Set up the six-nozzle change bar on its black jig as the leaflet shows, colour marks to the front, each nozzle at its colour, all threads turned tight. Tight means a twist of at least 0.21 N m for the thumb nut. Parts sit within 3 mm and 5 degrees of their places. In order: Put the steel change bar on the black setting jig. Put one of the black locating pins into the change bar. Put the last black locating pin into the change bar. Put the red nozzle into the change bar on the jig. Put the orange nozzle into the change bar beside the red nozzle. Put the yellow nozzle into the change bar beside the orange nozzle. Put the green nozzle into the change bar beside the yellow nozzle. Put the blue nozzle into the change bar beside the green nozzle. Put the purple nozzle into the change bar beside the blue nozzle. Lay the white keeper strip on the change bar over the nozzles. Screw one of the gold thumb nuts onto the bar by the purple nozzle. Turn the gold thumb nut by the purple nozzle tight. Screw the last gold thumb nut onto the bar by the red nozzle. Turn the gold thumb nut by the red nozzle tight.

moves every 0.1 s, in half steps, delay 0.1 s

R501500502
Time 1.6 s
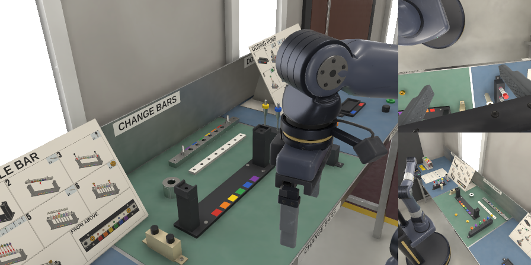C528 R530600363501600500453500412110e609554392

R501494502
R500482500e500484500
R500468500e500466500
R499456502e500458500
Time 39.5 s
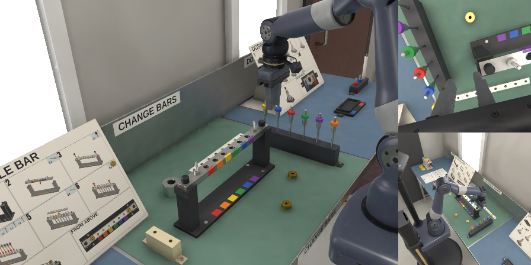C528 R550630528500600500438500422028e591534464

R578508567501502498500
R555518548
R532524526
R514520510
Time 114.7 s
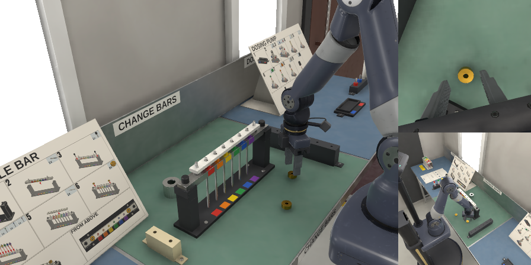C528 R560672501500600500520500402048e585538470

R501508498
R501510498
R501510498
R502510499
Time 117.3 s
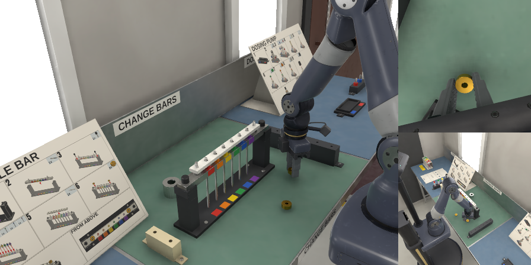C528 R560671501500600500520500402027e585538470

R491392502
R484384506
R472384510500498500500
R459392513
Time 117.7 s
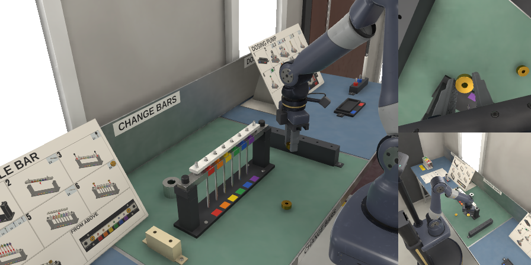C528 R557650502500600501520501402027e594532457

R436406518
R421424527
R417444527
R424466523
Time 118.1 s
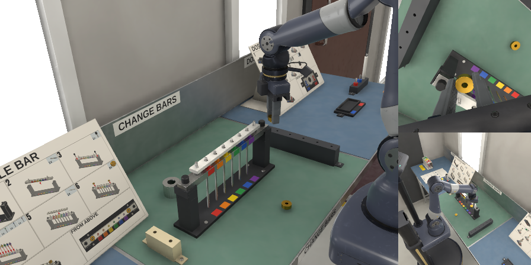C528 R542630507500600501521501402027e596531453

R444490519
R467508513
R486512504
R498510499
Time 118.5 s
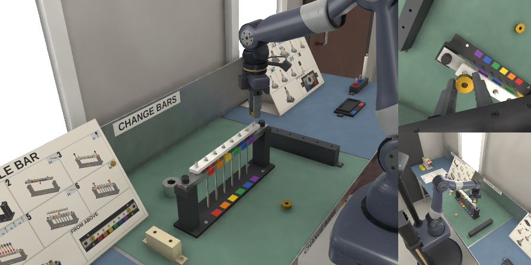C528 R532629510500600500521500402027e588533458

hold
R502500501
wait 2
R502500501
R502502499
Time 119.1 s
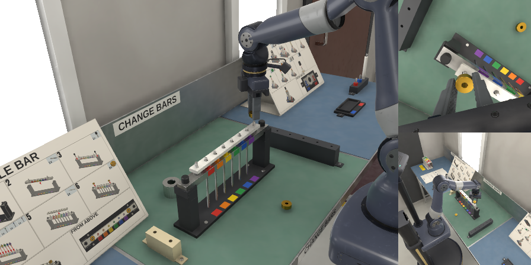C528 R531630510500600500521500402027e588534459

R502506499
R502508499
R502508499
R502508499
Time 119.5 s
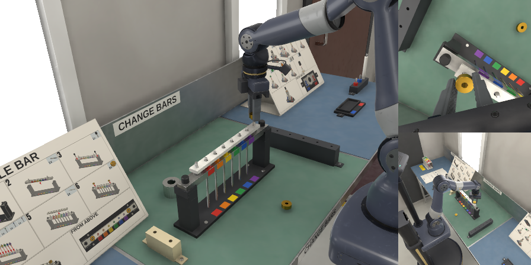C528 R532631510500600500521500402027e587534459

R502508499
R502510499
R502510501
R502508501
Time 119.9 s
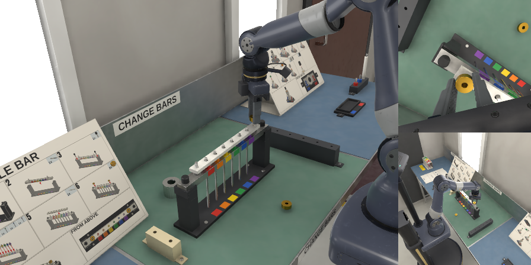C528 R532634510500600501521501402027e587534459

R500508500
R500506500500498500500
R502504501
R502504499
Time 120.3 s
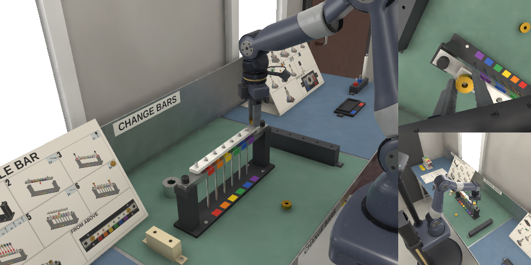C528 R532635510500600500521500402027e586534460

hold
hold
R502504499500544500500
R502504501498588499500
R502504501498600501500
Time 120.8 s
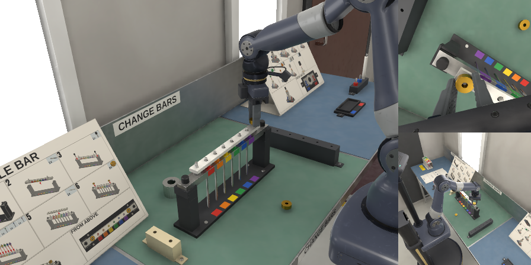C528 R532636510500600501508501400027e586534460

R502504501499602502500
R502504501500604500500
R502504501500602500500
R502502501500602500500
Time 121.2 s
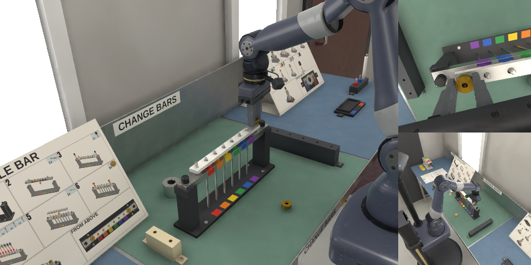C528 R532636510500600500437500423027e586535460

R502502501500604500500
R502502501499604502500
R502502501499604502500
R502502501500604500500
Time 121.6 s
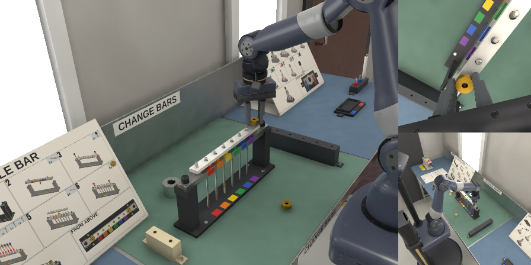C528 R532636510500600500400500499026e586535460

R502502501500602500500
R504502501499604502500
R504502501499602502500
R504502501500604500500
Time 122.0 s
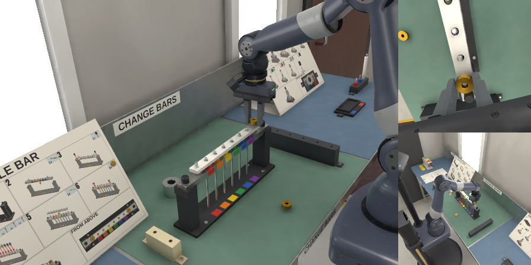C528 R531636510500600500422500562026e586535460

R504502501500604500500
R504502501500604500500
R504502501500606500500
R504502499500604500500
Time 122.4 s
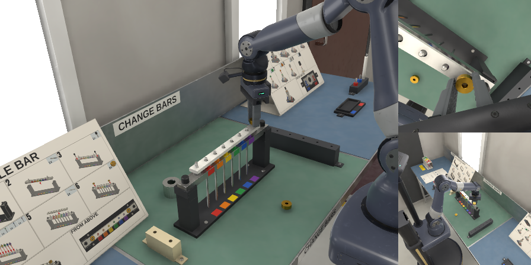C528 R531636510500600500487500599026e586535460

R504502499500594500510
R504502499500552500500
R502502501500500500500
R502500501500448500500
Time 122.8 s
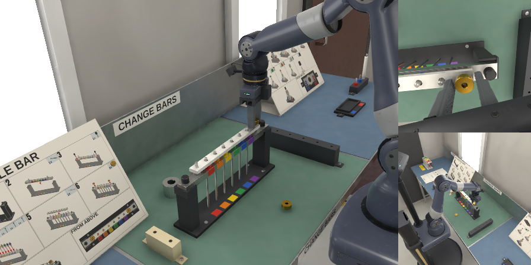C528 R532636510500600500547500588036e586535460

R502498501500410500500
R502498499500394500500
R501498498500390500500
R500498500500392500500
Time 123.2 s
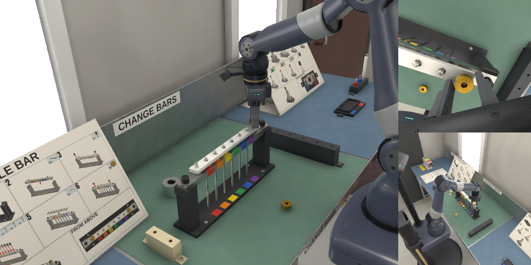C528 R532636510500600500481500598036e586535460

R500498500500392500500
R502500501500392500500
R502500501500390500500
R502498501500392500500
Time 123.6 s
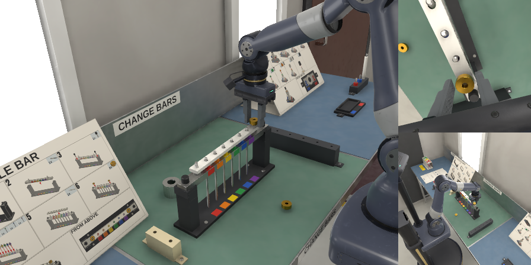C528 R532636510500600500421500561036e586535460

R502498499500392500500
R502498499502392501500
R500500500502392501500
R500500500501392498500
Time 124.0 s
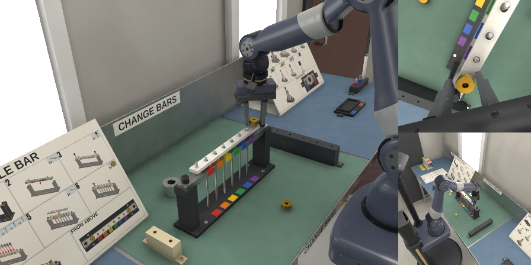C528 R532636510500600500401500483036e586534460

R502498501501392498500
R502498501501392498500
R502498499500392500500
R501500498500392500500
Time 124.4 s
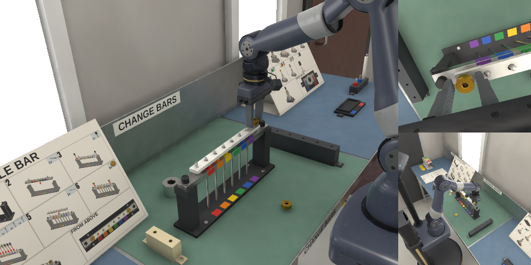C528 R532636510500600500446500416036e586535460

R502500501500392500500
R502500501501390498500
R502498501501392498500
R500498500500390500500
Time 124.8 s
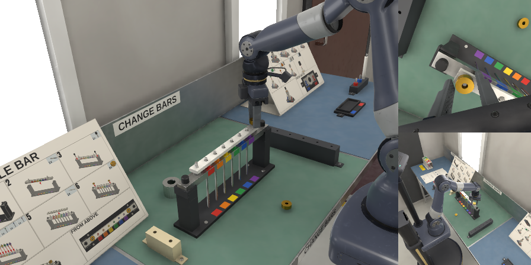C528 R532636510500600500524500403036e586535460

R500498500500392500500
R502498501502392501500
R502500499502392501500
R502500499500390500500
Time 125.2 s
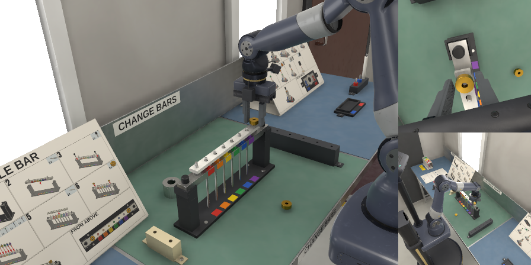C528 R532636510500600500588500452036e586535460

R500498500501392498500
R502498501501392498500
R502498501500398500463
R502500501500442500500
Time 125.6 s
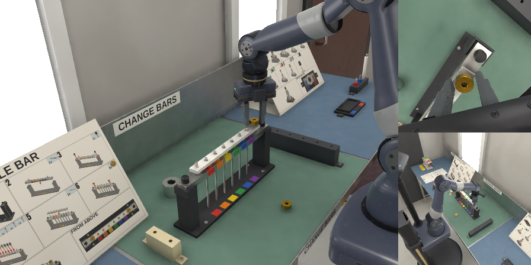C528 R532636510500600500591500542036e586535460

R500500500500492500500
R502500499500548500500
R502500499499590502500
R502500499499606502500
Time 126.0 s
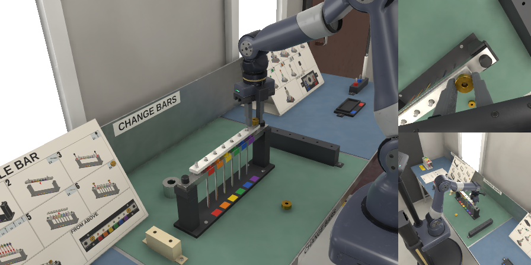C528 R532636510500600500591500542026e586535460

R502500499500610500500
R502500499500610500500
R502500499499610502500
R502500499499610502500
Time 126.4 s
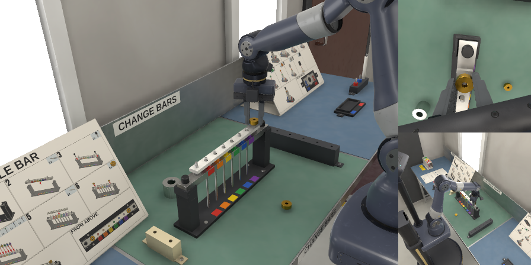C528 R532636510500600500593500463026e586535460

R502500501499610502500
R502500501499608502500
R502500499500610500500
R502500499500612500500
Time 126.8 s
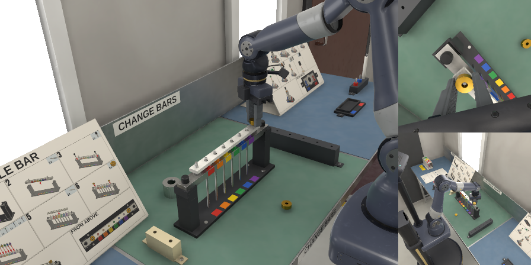C528 R532636510500600500525500403026e586535460

R502500499499610502500
R502500499499608502500
R502500499499610502500
R502500499498610499500
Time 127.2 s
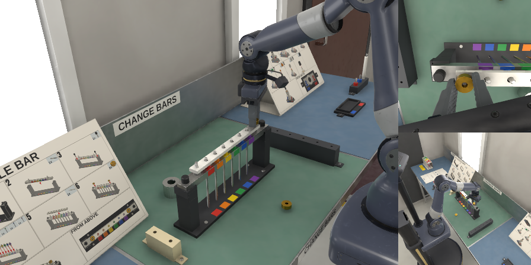C528 R532636510500600500454500411026e586535460

R502500499498610501500
R502500499499608502500
R502500501499608502500
R502500501499608502500
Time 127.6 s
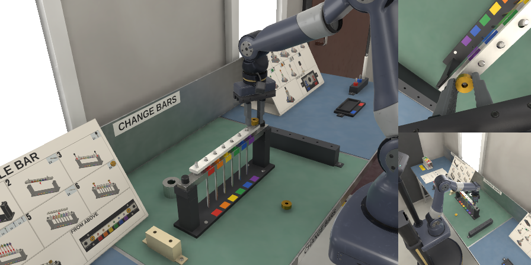C528 R532636510500600500401500484026e586535460

R502500501499610502500
R502500499499610502500
R502500499499610502500
R502500499500608500500
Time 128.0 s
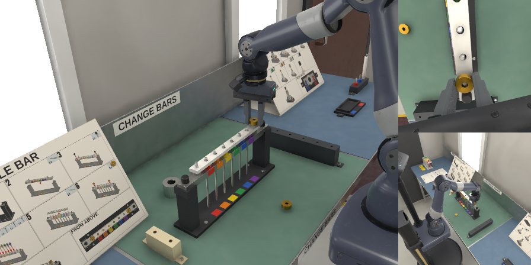C528 R532636510500600500416500555026e586535460

R502500501500608500500
R502500501499610502500
R502500501499610502500
R502500499500608500500
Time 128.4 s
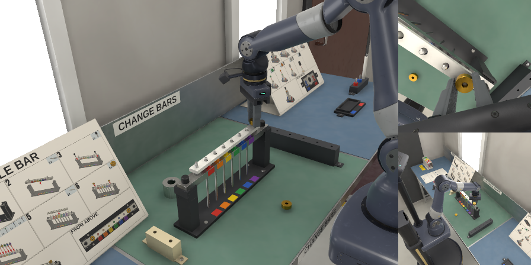C528 R532636510500600500495500600026e586535460

R502498499500600500500
R502498499500562500500
R502498499500522500500
hold
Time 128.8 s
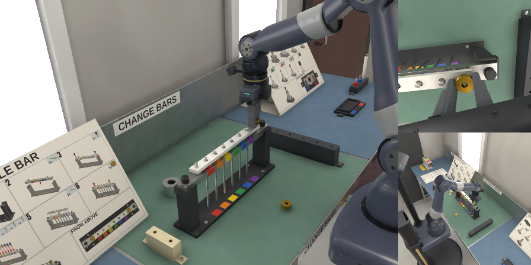C528 R532636510500600500551500586026e586535460

hold
R502498499500492500510
R502498499500478500500
R502498501500442500500
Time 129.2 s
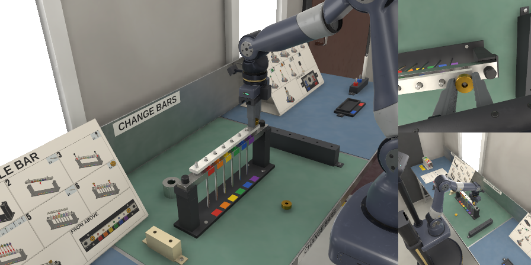C528 R532636510500600500547500588032e586535460

R502500501500408500500
R502500501500396500500
R502500501500392500500
R500498500500392500500
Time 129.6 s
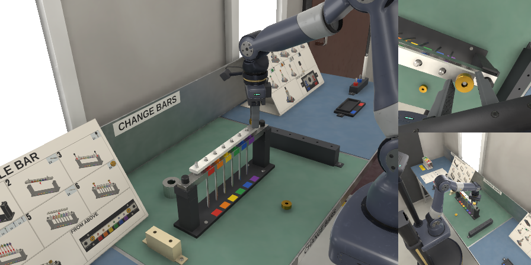C528 R532636510500600500482500598036e586535460

R500498500502392499500
R501500498502390499500
R502500499500390500500
R502498501498392499500
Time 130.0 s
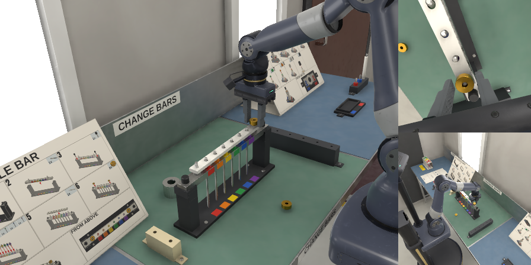C528 R532636510500600501415500553036e586535460

R502498501500392500500
R502500501500390500500
R502500501501392498500
R500500500501392498500
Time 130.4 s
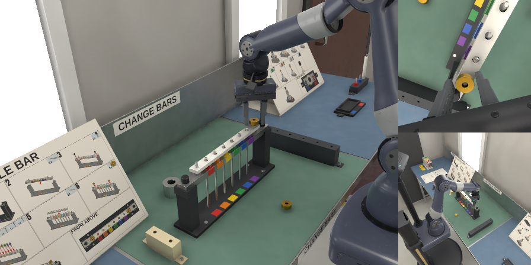C528 R532636510500600500404500473036e586535460

R501498498500392500500
R502498499500390500500
R502500501500392500500
R502500501500392500500
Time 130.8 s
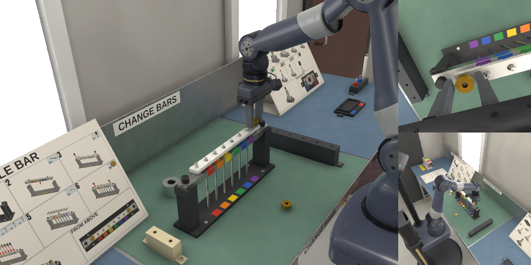C528 R532636510500600500445500416036e586535460

R502498501502392501500
R502498501502390499500
R501500498501390498500
R501500498500390500500
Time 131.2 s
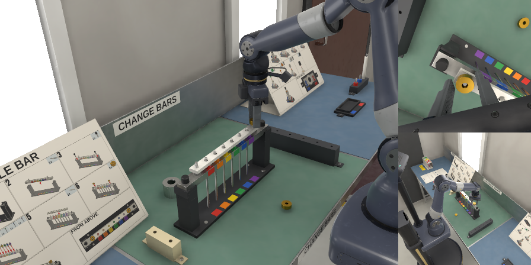C528 R532636510500600500535500406036e586535460

R502498501500392500500
R502498501501390498500
R502500501501392498500
R500500500500392500500
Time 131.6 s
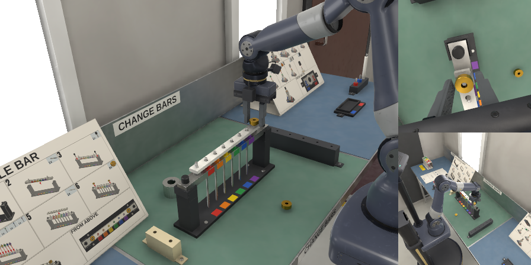C528 R532636510500600500588500453036e586535460

R502500501500390500500
R502498501500392500500
R502498499500400500463
R501498498500442500500
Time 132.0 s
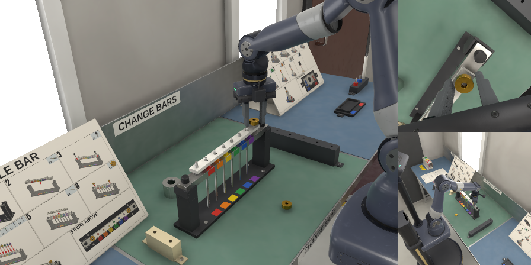C528 R532636510500600500594500533036e586535460

R500500500500494500500
R502500501500548500500
R502500501501590502500
R502500501499608502500
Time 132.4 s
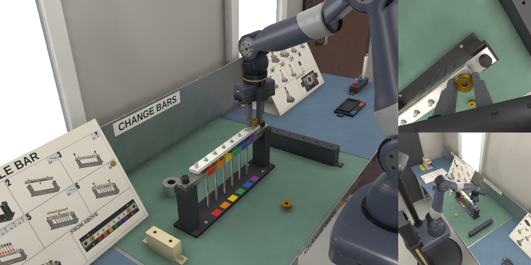C528 R532636510500600500590500543026e586535460

R502500501500610500500
R502500501500608500500
R502500501499610502500
R504500501499610502500
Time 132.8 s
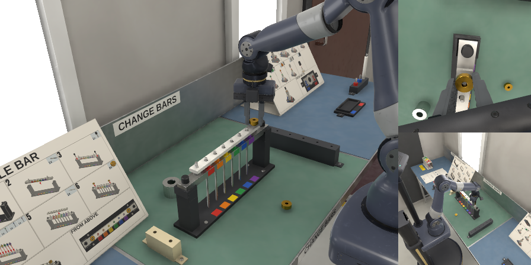C528 R532636510500600500589500453026e586535460

R504500501499610502500
R504500501500610500500
R504500501500610500500
R504500499499608502500
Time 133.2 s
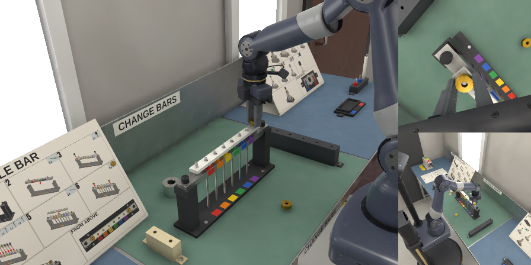C528 R531636510500600500535500406026e586535460

R504500499499610502500
R504500499500610500500
R504500499498612499500
R504500499498608501500
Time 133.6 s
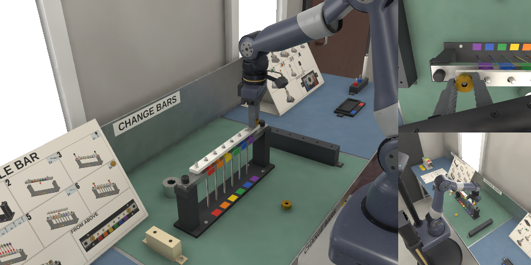C528 R531636510500600500445500417026e586535460

R504500499500608500500
R502500499500610500500
R502500499499610502500
R502500499499610502500
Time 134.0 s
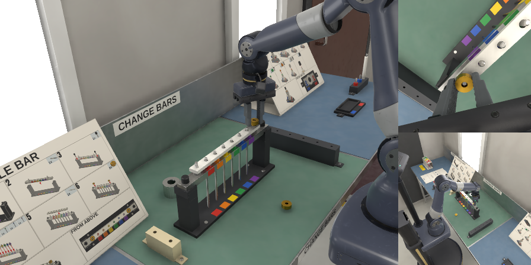C528 R532636510500600500404500474026e586535460

R502500499499610502500
R502500499499610502500
R502500499499608502500
R502500499499610502500
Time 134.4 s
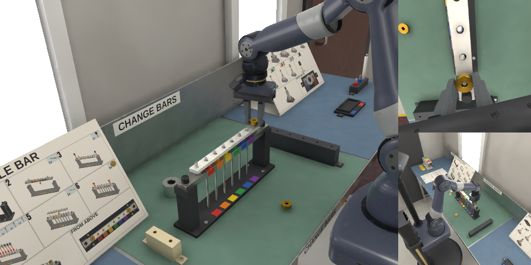C528 R532636510501600500416500554026e586535460

R502500499499610502500
R502500499499610502500
R502500499499608502500
R502500501499608502500
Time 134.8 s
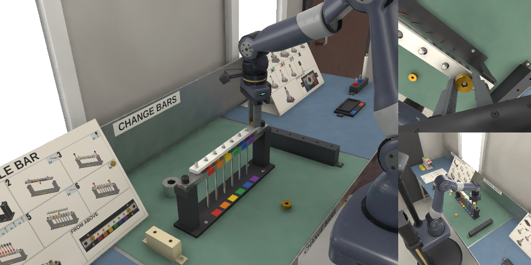C528 R532636510500600500484500599026e586535460

R502500501500602500500
R502500501500564500500
hold
hold
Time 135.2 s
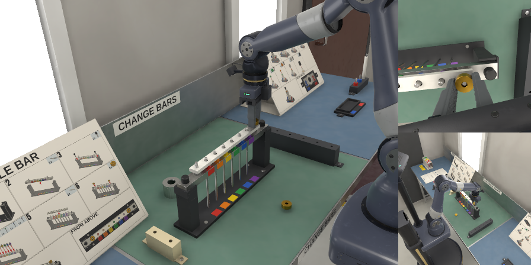C528 R532636510500600500550500587026e586535460

hold
R502500501500492500510
R502500501500478500500
R502498501500444500500
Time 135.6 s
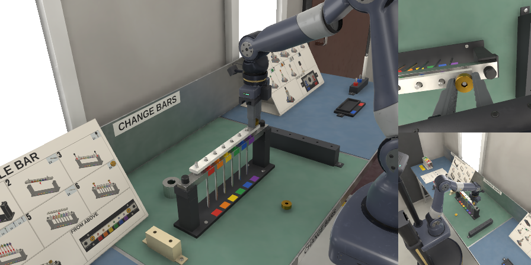C528 R532636510500600500549500587029e586535460

R500498500500410500500
R500498500500396500500
R501500498500392500500
R502500499502390501500
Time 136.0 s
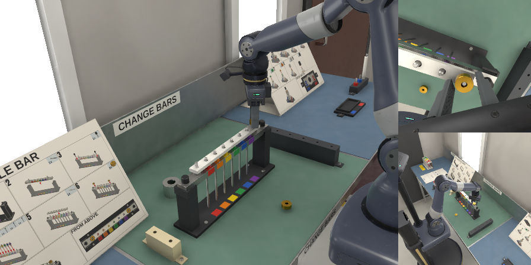C528 R532636510500600500482500598036e586535460

R502498501502390501500
R502498501501392498500
R502500501501392498500
R501500498500390500500
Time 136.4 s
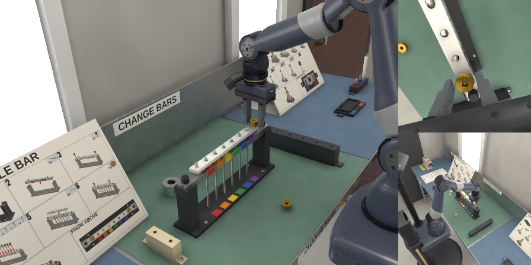C528 R532636510500600500421500562036e586535460

R501498498500392500500
R502498501501392498500
R502500501501392498500
R502500501500392500500
